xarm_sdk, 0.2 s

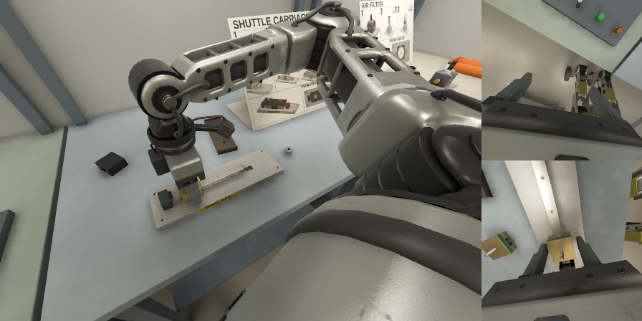R 340 -144 32, 0 0 -100, -97 25 0, 56. L 271 330 155, 1 1 -100, 0 -100 -1, 110. Base. Head -44 45. Camera 99 -57 345, 51 -49 -71, -69 -72 0
right.set_servo_cartesian([340.0, -143.9, 31.5, -179.9, 0.0, -104.6])
right.set_gripper_position(432)
left.set_servo_cartesian([270.5, 330.4, 155.0, -179.5, -0.3, 0.0])
left.set_gripper_position(850)
base.move(0.0, 0.0, 0.0)
head.move(-44.0, 44.9)

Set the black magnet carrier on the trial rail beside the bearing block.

right.set_servo_cartesian([341.5, -143.9, 52.5, -179.9, 0.0, -104.1])
right.set_gripper_position(586)
left.set_servo_cartesian([270.5, 330.1, 155.1, -179.5, -0.3, 0.0])
base.move(-0.1, 0.0, 0.0)
head.move(-43.9, 44.9)
